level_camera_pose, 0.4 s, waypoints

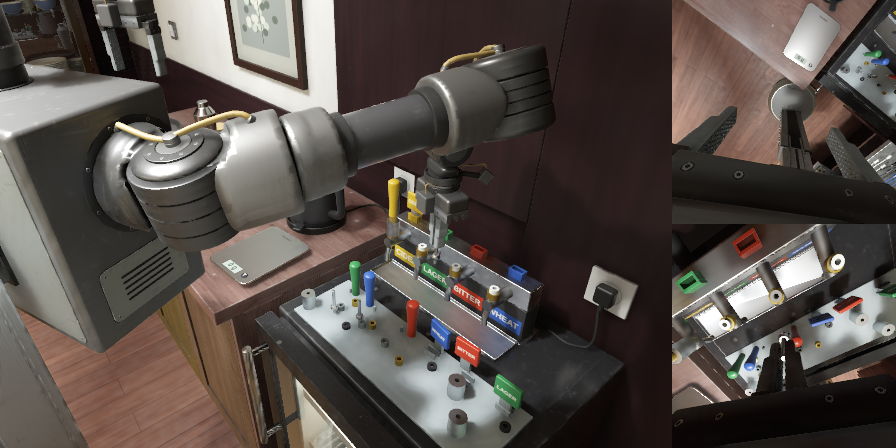R 180 536 790, -1 100 0, 38 0 -93, 5. L -387 206 932, 0 100 0, 87 0 -50, 110. Base. Camera 766, -2 53 85, 100 4 0
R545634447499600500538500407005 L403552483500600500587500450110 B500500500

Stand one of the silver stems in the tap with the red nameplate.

R557636452500600500538500407000 L403551483
